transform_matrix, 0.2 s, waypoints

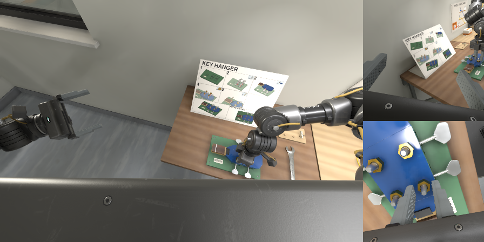R 308 -272 66, 0 0 -100, -90 44 0, 27. L 380 296 356, 47 -88 -7, -83 -41 -39, 110. Base. Camera 117 1 743, 50 0 -87, 1 -100 0
right matrix: -0.445 -0.896 -0.004 0.308 -0.896 0.445 0.000 -0.272 0.002 0.003 -1.000 0.066; gripper: 0.027
left matrix: -0.315 -0.826 0.467 0.380 -0.240 -0.407 -0.881 0.296 0.918 -0.390 -0.070 0.356; gripper: 0.110
base: 0.000 0.000 0.000

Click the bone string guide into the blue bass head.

right matrix: -0.332 -0.943 -0.004 0.314 -0.943 0.332 -0.001 -0.288 0.002 0.003 -1.000 0.096; gripper: 0.020
left matrix: -0.316 -0.826 0.467 0.379 -0.240 -0.407 -0.881 0.296 0.918 -0.390 -0.070 0.356
